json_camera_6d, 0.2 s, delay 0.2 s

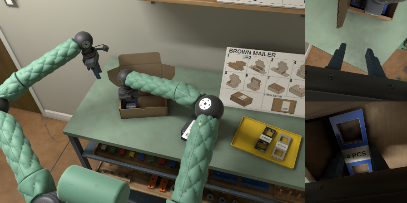R -122 20 1587, 7 69 72, 100 -6 -4, 51. L -282 -146 1459, 21 68 70, 3 71 -70, 42. Base. Camera 2100, -7 -68 -73
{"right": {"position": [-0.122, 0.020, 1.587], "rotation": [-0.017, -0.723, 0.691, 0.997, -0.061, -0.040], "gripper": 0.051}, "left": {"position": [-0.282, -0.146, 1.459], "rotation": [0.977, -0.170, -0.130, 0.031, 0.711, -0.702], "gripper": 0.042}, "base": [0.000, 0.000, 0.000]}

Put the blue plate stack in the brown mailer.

{"right": {"position": [-0.122, 0.020, 1.587], "rotation": [-0.025, -0.721, 0.692, 0.997, -0.068, -0.034], "gripper": 0.066}, "left": {"position": [-0.282, -0.146, 1.459], "rotation": [0.977, -0.169, -0.129, 0.030, 0.712, -0.702], "gripper": 0.042}, "base": [0.000, 0.000, 0.000]}
